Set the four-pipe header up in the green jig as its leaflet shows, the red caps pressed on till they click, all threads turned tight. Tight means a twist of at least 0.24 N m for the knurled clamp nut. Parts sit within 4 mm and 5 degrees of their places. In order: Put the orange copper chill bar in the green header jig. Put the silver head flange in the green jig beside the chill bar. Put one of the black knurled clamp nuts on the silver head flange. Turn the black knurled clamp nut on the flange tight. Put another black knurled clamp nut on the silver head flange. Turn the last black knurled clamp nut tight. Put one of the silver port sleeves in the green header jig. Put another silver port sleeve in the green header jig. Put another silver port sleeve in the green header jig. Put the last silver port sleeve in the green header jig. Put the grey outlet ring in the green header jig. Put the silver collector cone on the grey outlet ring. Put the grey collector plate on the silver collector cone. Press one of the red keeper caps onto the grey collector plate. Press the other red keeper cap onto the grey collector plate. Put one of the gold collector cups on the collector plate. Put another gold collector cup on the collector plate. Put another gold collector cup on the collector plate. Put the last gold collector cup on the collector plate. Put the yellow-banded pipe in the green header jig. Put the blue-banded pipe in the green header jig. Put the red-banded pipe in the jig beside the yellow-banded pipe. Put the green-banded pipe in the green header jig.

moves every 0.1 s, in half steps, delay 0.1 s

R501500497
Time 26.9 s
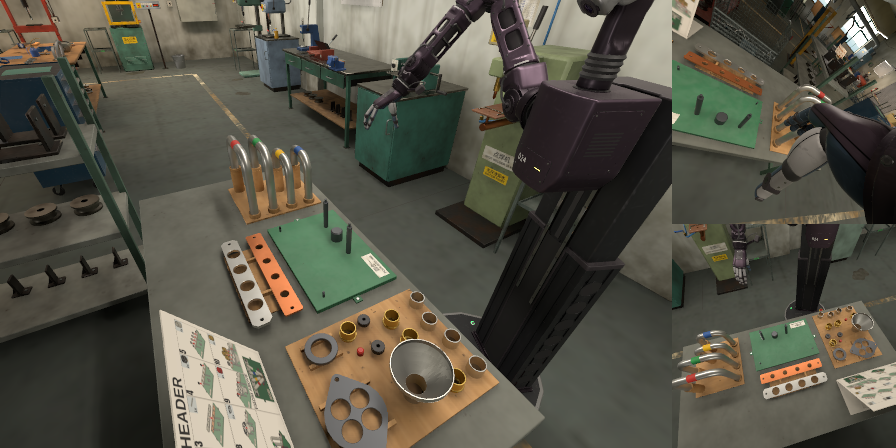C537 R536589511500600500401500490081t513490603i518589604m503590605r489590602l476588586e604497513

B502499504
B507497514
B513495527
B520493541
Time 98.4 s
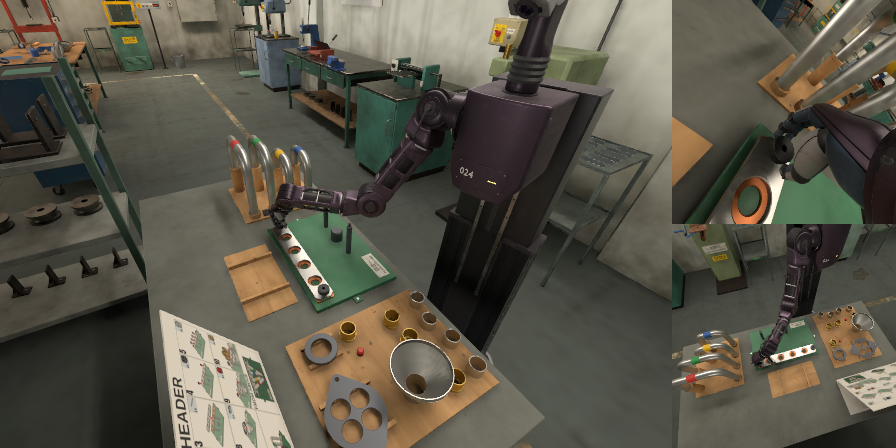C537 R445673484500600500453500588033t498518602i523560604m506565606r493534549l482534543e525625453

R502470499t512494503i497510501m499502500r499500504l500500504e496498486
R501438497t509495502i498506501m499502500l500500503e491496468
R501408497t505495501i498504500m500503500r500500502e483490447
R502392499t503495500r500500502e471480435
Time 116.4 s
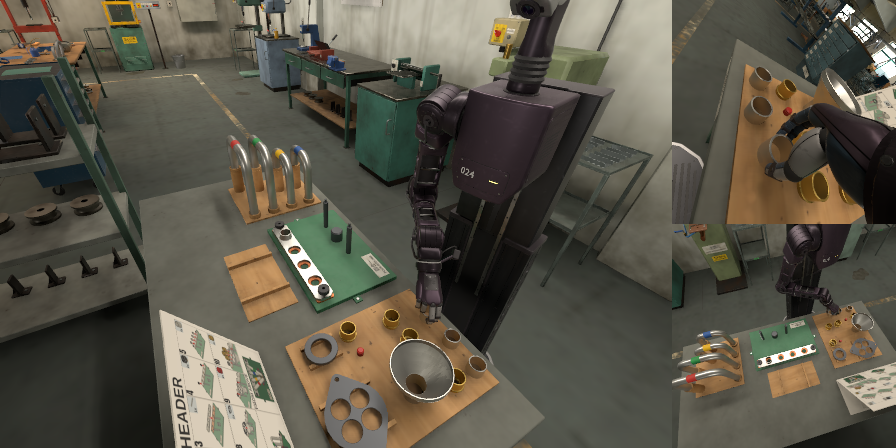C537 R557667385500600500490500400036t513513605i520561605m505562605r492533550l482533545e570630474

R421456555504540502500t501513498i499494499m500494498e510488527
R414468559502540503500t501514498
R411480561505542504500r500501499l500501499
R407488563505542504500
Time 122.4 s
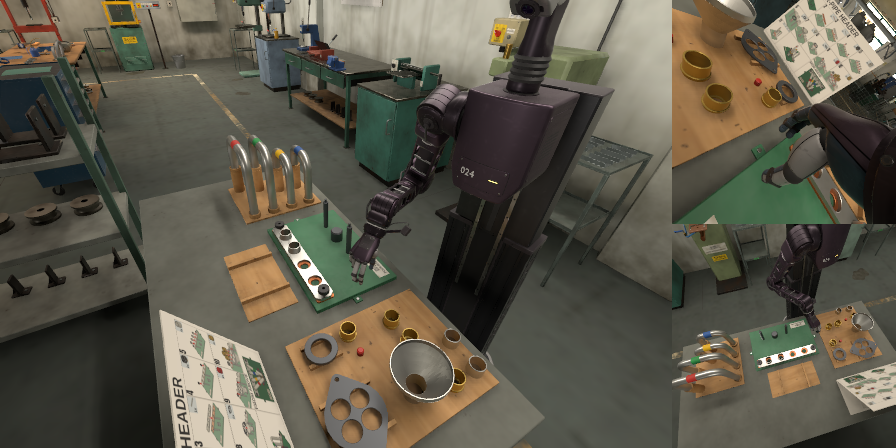C537 R523661408499600500446499416055t513506605i520573606m505573605r491534555l482533550e567625485

R592508428500458500500
R592508428502456499500
R593508427501456497500
R592508428499456498500
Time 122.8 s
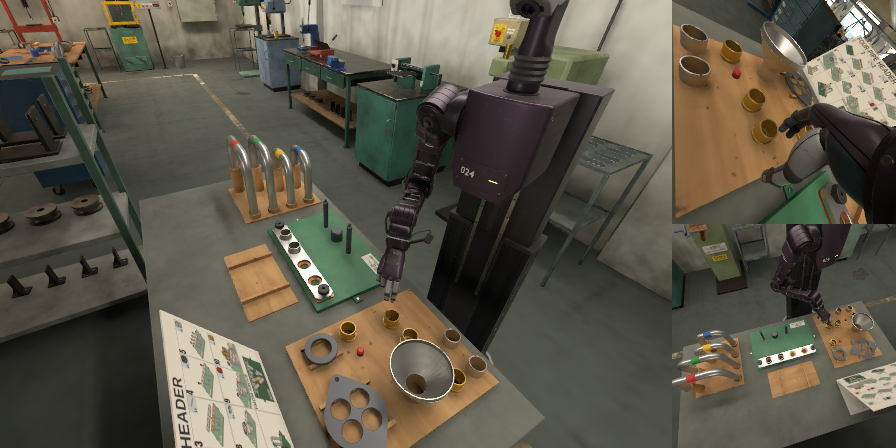C537 R540663394499600500472500404055t513506605i520573606m505573605r491534555l482533550e567628479

R592510428499458498500
R592510428500458500500
R592512428500456500500e474520441
R590514429499458498500e454518439
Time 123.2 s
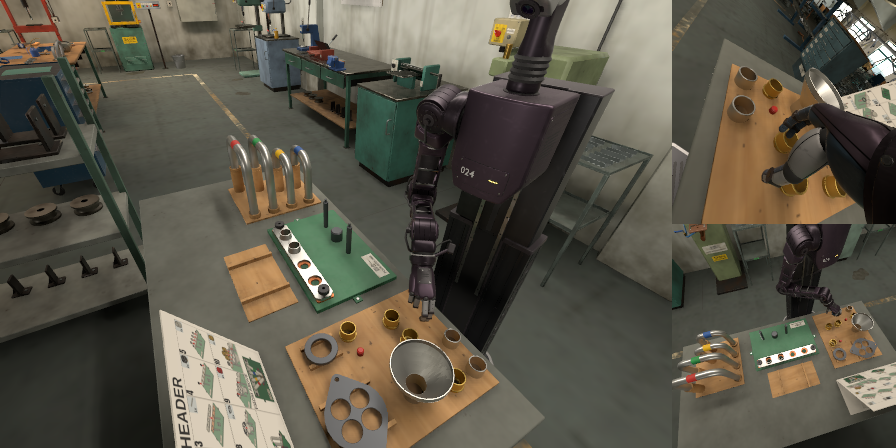C537 R558664380499600500501500400055t513506605i520573606m505573605r491534555l482533550e566632468

R580516435501460497500e442514438
R571518443501466497500e444508438
R542514466502478499500e463504460
R519508485e482500483
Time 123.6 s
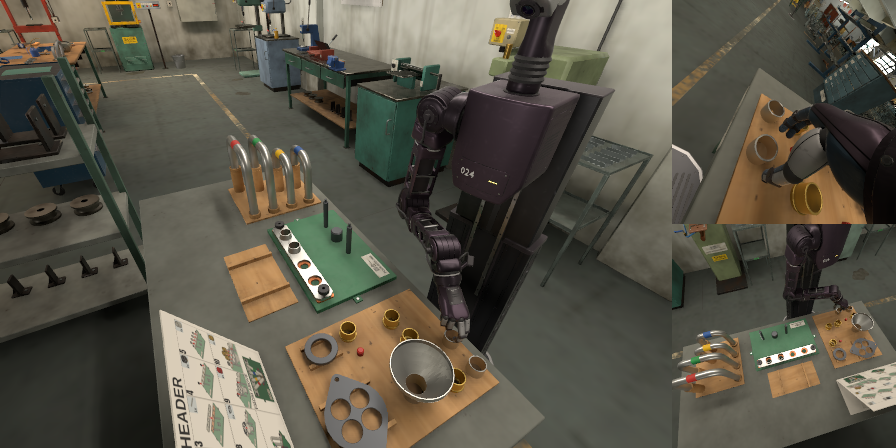C537 R572668370499600500523500403055t513506605i520573606m505573605r491534555l482533550e557634457

hold
R500500500
hold
hold
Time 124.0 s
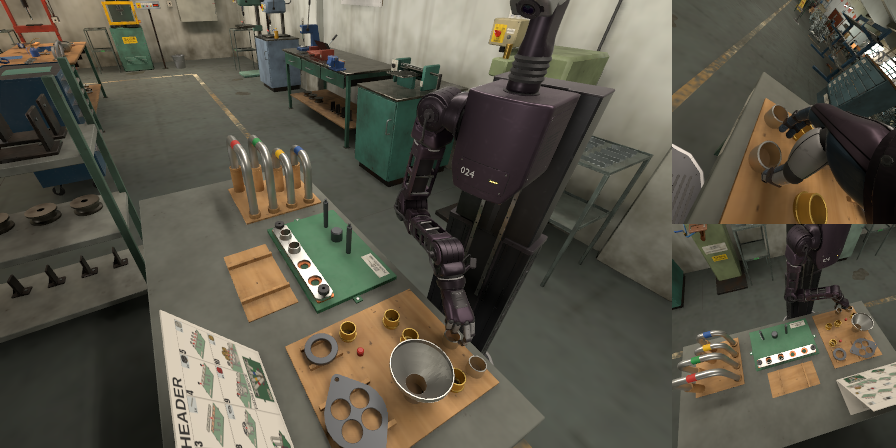C537 R572668369500600500524500403055t513506605i520573606m505573605r491534555l482533550e556634457

hold
R499502498
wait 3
R500520500
R499540498t500503500i499496500m500495500
